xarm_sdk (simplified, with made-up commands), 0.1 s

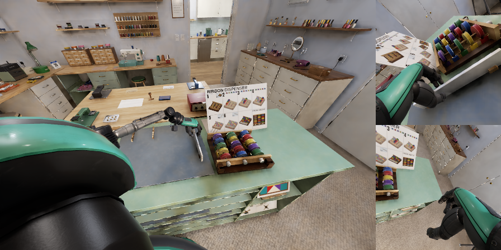R 516 -220 384, -1 0 -100, 100 2 -1, 46, tips 15 5 124, 15 89 126, 7 44 74, -10 40 66, -22 39 60. L 567 350 53, 16 -16 -98, -70 68 -22, 19, tips 15 -30 125, 24 -64 126, 6 -63 126, -10 -40 66, -22 -39 59. Base. Head 36 38. Camera 105 53 593, 61 46 -65, 59 -81 -2
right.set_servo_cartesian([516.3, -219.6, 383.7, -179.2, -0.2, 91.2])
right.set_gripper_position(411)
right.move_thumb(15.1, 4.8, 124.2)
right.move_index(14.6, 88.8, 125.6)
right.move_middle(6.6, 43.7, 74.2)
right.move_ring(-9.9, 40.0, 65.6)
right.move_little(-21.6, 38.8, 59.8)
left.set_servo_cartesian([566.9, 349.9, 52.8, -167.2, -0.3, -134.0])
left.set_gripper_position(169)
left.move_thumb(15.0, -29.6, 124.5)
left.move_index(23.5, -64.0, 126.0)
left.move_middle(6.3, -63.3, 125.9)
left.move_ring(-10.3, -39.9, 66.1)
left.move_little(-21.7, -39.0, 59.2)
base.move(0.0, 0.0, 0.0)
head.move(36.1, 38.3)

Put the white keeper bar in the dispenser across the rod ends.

right.set_servo_cartesian([516.4, -219.6, 383.5, -179.2, -0.2, 91.2])
right.set_gripper_position(417)
right.move_index(14.6, 89.4, 125.6)
right.move_middle(6.6, 43.8, 73.6)
right.move_little(-21.4, 38.9, 59.9)
left.set_servo_cartesian([567.1, 350.1, 53.1, -167.2, -0.2, -134.0])
left.set_gripper_position(86)
left.move_thumb(14.9, -34.6, 124.5)
left.move_index(23.6, -57.0, 126.0)
left.move_middle(6.3, -57.3, 125.9)
left.move_ring(-10.3, -39.8, 66.2)
left.move_little(-21.5, -39.0, 59.1)
base.move(-0.1, -0.1, 0.0)
